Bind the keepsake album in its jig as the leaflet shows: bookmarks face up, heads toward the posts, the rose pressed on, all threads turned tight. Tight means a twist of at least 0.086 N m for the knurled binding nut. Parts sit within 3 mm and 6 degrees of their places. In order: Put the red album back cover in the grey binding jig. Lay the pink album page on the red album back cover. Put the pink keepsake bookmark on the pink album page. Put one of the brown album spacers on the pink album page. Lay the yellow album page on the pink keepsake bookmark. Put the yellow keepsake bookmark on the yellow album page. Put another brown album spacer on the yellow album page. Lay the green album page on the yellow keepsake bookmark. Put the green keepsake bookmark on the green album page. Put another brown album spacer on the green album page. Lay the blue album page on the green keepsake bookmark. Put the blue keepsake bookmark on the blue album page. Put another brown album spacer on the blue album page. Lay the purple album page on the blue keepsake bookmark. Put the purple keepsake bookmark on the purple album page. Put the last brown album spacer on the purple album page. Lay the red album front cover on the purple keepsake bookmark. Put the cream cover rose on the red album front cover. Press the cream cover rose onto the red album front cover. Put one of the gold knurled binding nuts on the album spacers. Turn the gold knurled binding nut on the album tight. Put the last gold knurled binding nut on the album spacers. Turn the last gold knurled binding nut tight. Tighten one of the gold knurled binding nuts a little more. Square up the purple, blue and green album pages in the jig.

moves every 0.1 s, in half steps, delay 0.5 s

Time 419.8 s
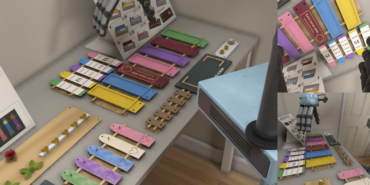C536 R485654555500600500409500459152t500408676i530590678m500590678r470590678e566514512

hold
R502500500t500503500i500497500m500497500r500497500
R504500502t500507500i500493500m500493500r500493500
R506500506500498500500t500510500i500490500m500490500r500490500
R509500511500496500500t500511500i500489500m500489500r500489500
R513500515500494500500t500509499i500490499m500490499r500490499
R519498517500494500500t500508499i500489499m500489499r500489499
R523498521500494500500t500506500i500489500m500489500r500489500
R524500526500492500500t500506500i500489500m500489500r500489500
R526500528500492500500t500507500i500489500m500489500r500489500
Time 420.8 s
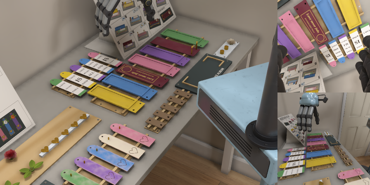C536 R486654556500600500409500458139t500417677i530580679m500580679r470580679e567514512

R528500530500490500500t500508500i500489500m500489500r500489500
R532500532500490500500t500509499i500489500m500489500r500489500
R534500534500490500500t500509499i500488500m500488500r500488500
R536500536500488500500t500510500i500488500m500488500r500488500
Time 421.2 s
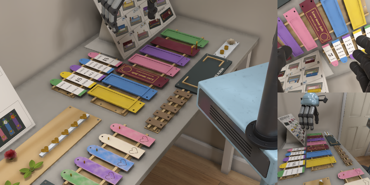C536 R491654560500600500412500453118t500425676i530566678m500566678r470566678e569514514

R536500538500488500500t500510500i500488500m500488500r500488500
R538500540500488500500t500510500i500488500m500488500r500488500
R540500541500488498500t500510500i500489500m500489500r500489500
R540500539500486498500t500510500i500495500m500495500r500495500
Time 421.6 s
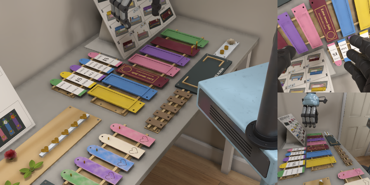C536 R497654567499600500415500447095t500435676i530553678m500553678r470553678e573514516

R540500541500486500500t500511500i500496500m500496500r500496500
R540500541500488500500t500512500
R540500541500488500500t500512500i500498500m500498500r500498500
R540500541500488500500t500503500i500497500m500497500r500497500
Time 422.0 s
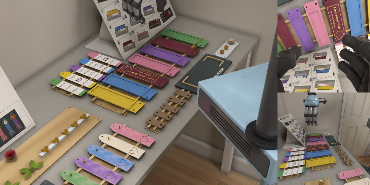C536 R504654574499600500420499440074t500444676i530541678m500541678r470541678e576514518

R540500541500488500500t500509498i500494499m500494499r500494499
R538506538502488500500t500502500i500499500m500499500r500499500
R538514536502488500500t500504500i500499500m500499500r500499500
R536526536500488500500t500501500i500503500m500503500r500503500
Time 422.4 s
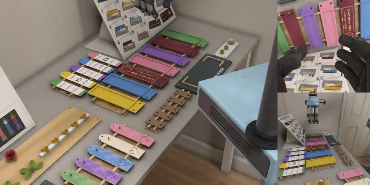C536 R512654583500600500426500433057t500456676i530536678m500536678r470536678e581515521

R534538536500488500500t500501500i500502500m500502500r500502500
R532552534500490500500
R530560530500490500500
R526564526500492500500
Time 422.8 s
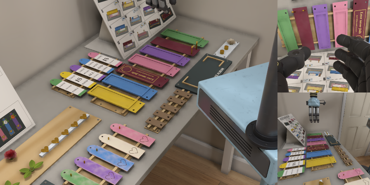C536 R521656592500600500434500425047t500462676i530533678m500533678r470533678e586517526

R524568526502492500500
R523568521502492498500
R519566517
R513558515502496500500
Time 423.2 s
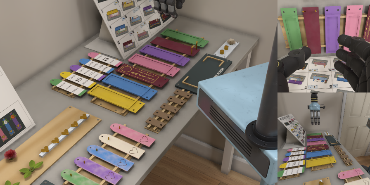C536 R528666599500600499440499420048t500463676i530535678m500535678r470535678e588522534

R511550511502496500500
R508538506
R504526502
R500514500
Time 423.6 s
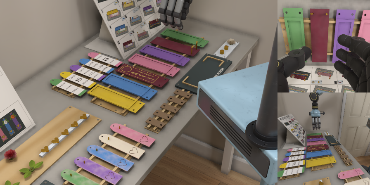C536 R533680604500600499444500417048t500463676i530535678m500535678r470535678e588530543

hold
R500500500
hold
hold
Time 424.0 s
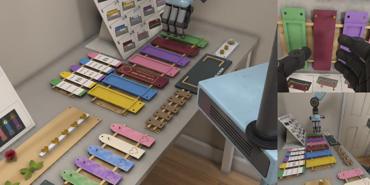C536 R535689606500600500445500416048t500463676i530535678m500535678r470535678e587534548

R500504500t500503500i500497500m500497500r500497500
R500508500t500504500i500498500m500498500r500498500
R498516498t500501500i500499500m500499500r500499500
R498524498t500502500i500499500m500499500r500499500
R498532496t500507498i500496499m500496499r500496499
R498536496498498502500t500501500i500499500m500499500r500499500
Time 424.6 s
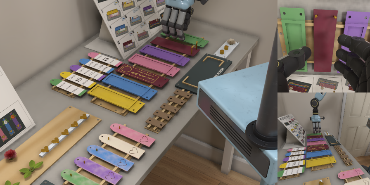C536 R535690606500600500445500416048t500463676i530535678m500535678r470535678e587535549

R498536498t500505499i500498500m500498500r500498500
R498534500500500500500t500497501i500501501m500501501r500501501
R498526498
R500518498
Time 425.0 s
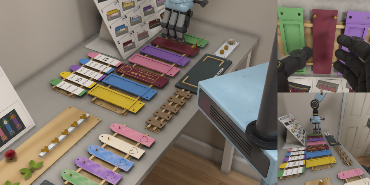C536 R534693606500600500445500416044t500465676i530533678m500533678r470533678e586536550

R502510498
R500504500
hold
hold
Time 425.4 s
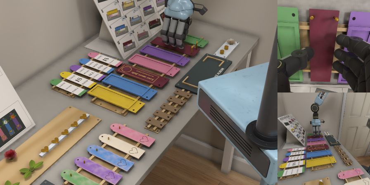C536 R534700605500600499446499416039t500469675i530531678m500531678r470531678e585541554

hold
R500502500
hold
R500504500
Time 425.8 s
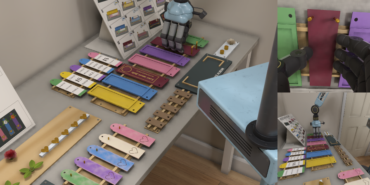C536 R534703605500600499446500416042t500466676i530532678m500532678r470532678e584542555

R500504500
R500504500
R500504500
R500504500
R500504500i500499500m500499500r500499500
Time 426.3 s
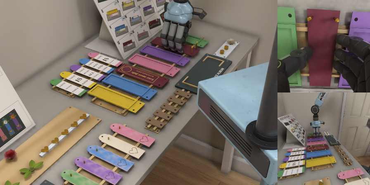C536 R534703605500600500446500416042t500466676i530532678m500532678r470532678e583542555

Rt500503501i500496500m500496500r500496500
Rt500506501i500492500m500492500r500492500
Rt500510501i500495500m500495500r500495500
Rt500505500i500494500m500494500r500494500
Ri500494500m500494500r500494500
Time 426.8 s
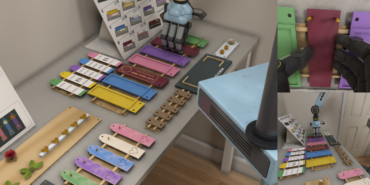C536 R534704605500600500446500416042t500467675i530532678m500532678r470532678e583543556

Rt500501499i500499499m500499499
R502506500t500507498i500498499m500498499r500498499
R502504500t500511497i500496498m500497498r500497498
Rt500514496i500494498m500495498r500495498
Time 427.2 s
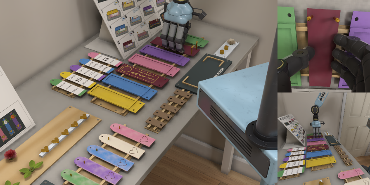C536 R534704605500600500446500416033t500471677i530527679m500527679r470527679e583542555

hold
hold
R500494500
R502486496500504500500
R507478484500516500500
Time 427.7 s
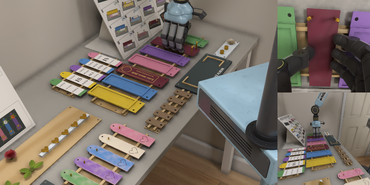C536 R534704605500600500446500416033t500470676i530526678m500526678r470526678e584542556

R512474467500532500500
R519480449500550500500
R526490434500566500500
R529496422500578498500
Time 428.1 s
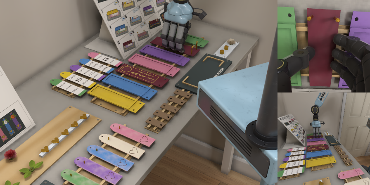C536 R534703605500600500446500416033t500471676i530527678m500527678r470526678e584541555

R531498414500586498500
R534498408498592498500
R536498408498592500500
R531500414500586500500
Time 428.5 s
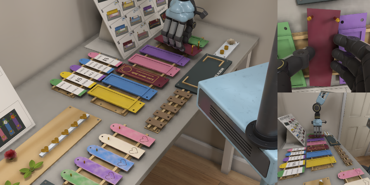C536 R536699599500600500429500430033t500471676i530527678m500527678r470526678e582536549

R529502422500578498500
R524508435498566498500
R519512449498552498500
R512512469498530498500
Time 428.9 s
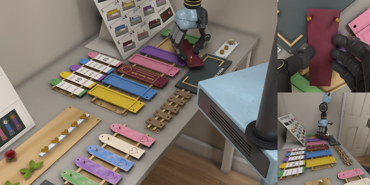C536 R543698581500600500401500484033t500471676i530527678m500527678r470526678e575527537

R505510484498514500500
hold
R502502500500500500500
hold
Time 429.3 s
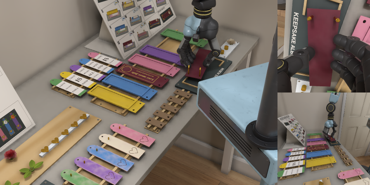C536 R550700563500600500411500545033t500471676i530527678m500527678r470526678e568522528

hold
R500500502
R500502502
R498504500
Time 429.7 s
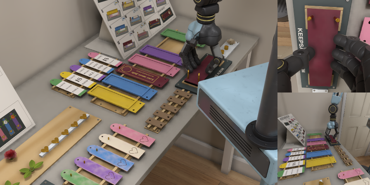C536 R551701560500600499416500554033t500471676i530527678m500527678r470526678e567522528

R500506500
R500506500
R500504500
R500504500
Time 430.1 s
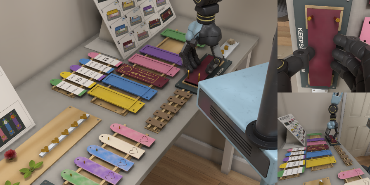C536 R551701560500600500416500554033t500471676i530527678m500527678r470526678e567522528

hold
hold
hold
R500502500
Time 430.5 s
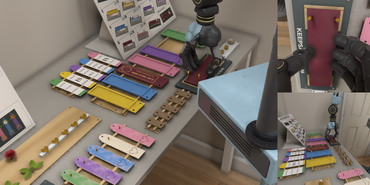C536 R551703560500600500416500554033t500471676i530527678m500527678r470526678e566523529

R500504500
R502506500
R502506500502500500500t500513496
Rt500509497i500496499m500496499r500497499
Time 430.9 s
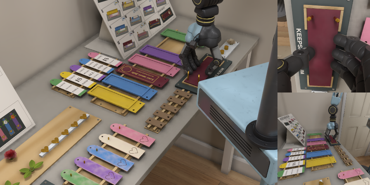C536 R551703560500600500416500554033t500471676i530527678m500527678r470526678e566524529

R502504500500500500500t500502499i500501500m500501500r500501500
Rt500497500i500503500m500504500r500504500
R502504500t500496500i500504500
hold
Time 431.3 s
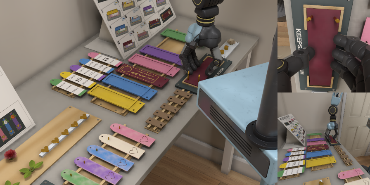C536 R551704560500600500416500554033t500471676i530527678m500527678r470526678e567524530

Rt500495500i500504501
Ri500504501
R500492500m500502500r500502499
R498480500500496500500i500501500r500502500
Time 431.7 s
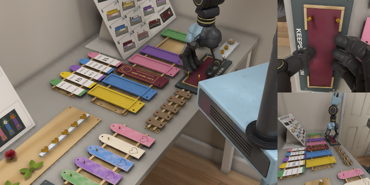C536 R551704560499600500416499554035t500471676i530528678m500528678r470528678e567524530

R488470503500484500500
R474468506500468500500
R457472513500450500500
R445480517500434500500
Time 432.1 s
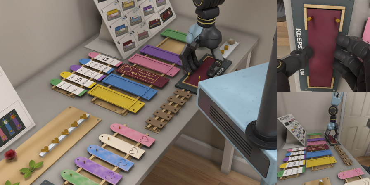C536 R551704560500600500416500554041t500466676i530532678m500531678r470530678e567524530

R435490520500422500500
R427498519500414500500
R423500521500410502500
R425500521500408502500e494522530
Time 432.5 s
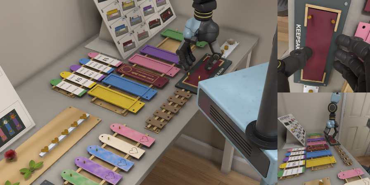C536 R547698561500600500408500540044t500465676i530532678m500532678r470532678e569521526

R429502522500414502500e492524530
R433502518500422500500e496524532
R445506517500434500500e500524532
R459508513500448502500
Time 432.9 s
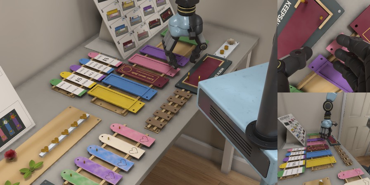C536 R533696565500600500402500482044t500465676i530532678m500532678r470532678e568522528

R476510506500470502500
R488506503502486502500
hold
hold
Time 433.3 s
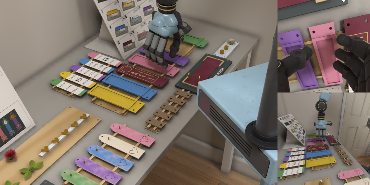C536 R518696570501600500430500429044t500465676i530532678m500532678r470532678e567527535

R500500500
hold
hold
R500506498
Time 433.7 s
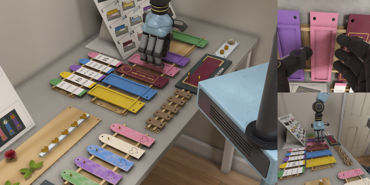C536 R513698571500600500446500416044t500465676i530532678m500532678r470532678e566531539

R500512498
R500518498498500498500
R500522500t500502500i500498500m500498500r500498500
R500520500t500505500i500494500m500495500r500494500
R500514500t500509500i500491500m500491500r500491500
R500508500t500510500i500495500m500495500r500494500
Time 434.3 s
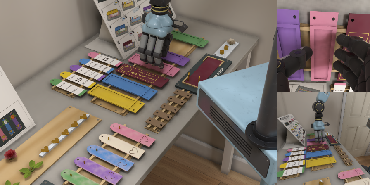C536 R513699571499600500446500416044t500465676i530532678m500532678r470532678e566531539

Rt500505500i500494500m500495500r500494500
Rt500502499i500498499m500499499r500498499
Rt500505498i500496499m500497499r500496499
R500498500t500509497i500495498m500496499r500495498
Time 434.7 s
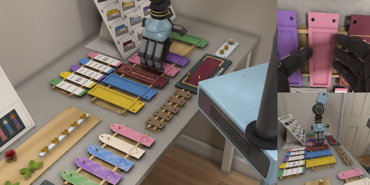C536 R513703571500600499446500416039t500468676i530529678m500530678r470529678e564534542

R500492500t500511496i500494498m500495498r500494498
R500488500
R500488500
R500492500t500511497
hold
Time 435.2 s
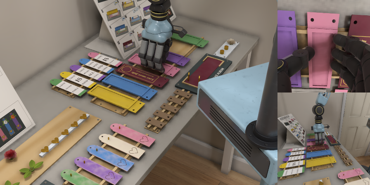C536 R513703571500600500446500416033t500470676i530526678m500526678r470526678e563534541

hold
hold
R500490500
R504480500500504500500
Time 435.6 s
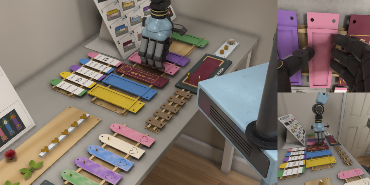C536 R513701571500600500446500416033t500470676i530526678m500526678r470526678e565533540

R514468497500516500500
R527462492500532500500
R541462487500550500500
R553468483500566500500
R563482480500578500500
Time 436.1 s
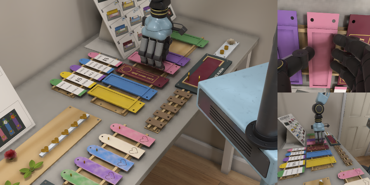C536 R513700571500600500446500416033t500470676i530526678m500526678r470526678e566532539

R571494478500588500500
R573498479500592498500
R573498479500590498500
R569500478500586498500
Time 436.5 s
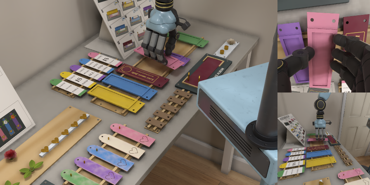C536 R518693569500600500429500430033t500470676i530526678m500526678r470526678e569526534

R563502480500580498500
R553506483500566500500
R541508487500550500500
R527508492500530498500
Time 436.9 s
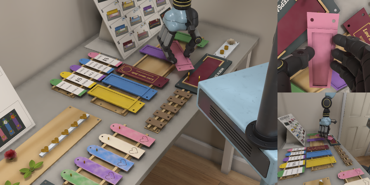C536 R533691565500600500401500485033t500470676i530526678m500526678r470526678e571520525

R510506497500514498500
R502504498
hold
hold
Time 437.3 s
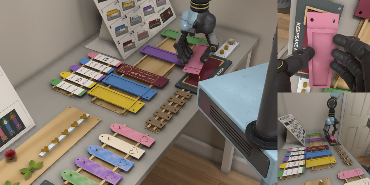C536 R546691561499600500409499541033t500470676i530526678m500526678r470526678e572517520

hold
R502500500
hold
R502502498
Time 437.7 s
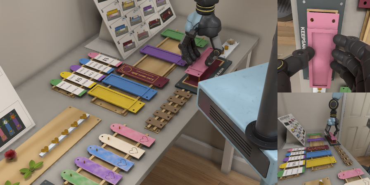C536 R549693560500600500416500555033t500470676i530526678m500526678r470526678e571517520

R502504498
R502510498
R502516500
R500522500
R500526500
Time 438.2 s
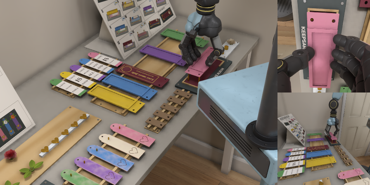C536 R550693560500600500416500554033t500470676i530526678m500526678r470526678e571517520

R500528500
R498526500
R498520500
R500514500
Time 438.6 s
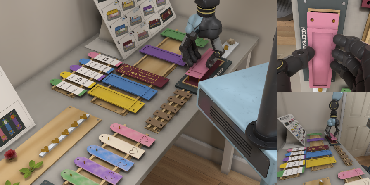C536 R550695559500600500416500554033t500470676i530526678m500526678r470526678e570519523

hold
R500502500
hold
hold
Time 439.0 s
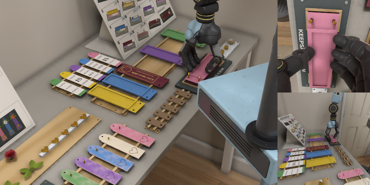C536 R550701559500600500416500554033t500470676i530526678m500526678r470526678e567522528

hold
R500500500498502500500
R500502500
Rm500495499
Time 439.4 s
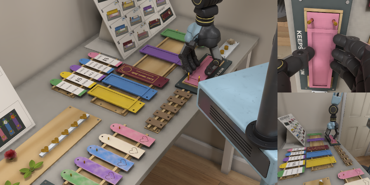C536 R550702559500600500416500554033t500470676i530526678m500526678r470526678e566523528

Rt500508498i500497499m500497499r500497499
R502500500t500502499i500501500m500501500r500501500
Rt500498500i500504500m500504500r500504500
Rt500497500i500505500m500505500r500505500
hold
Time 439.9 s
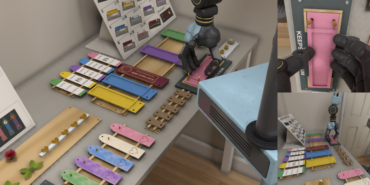C536 R550703559500600499416501555033t500470676i530526678m500526678r470526678e567523529

Ri500502500m500502500r500502500
R500498500
R500490500
R496482500500496502500
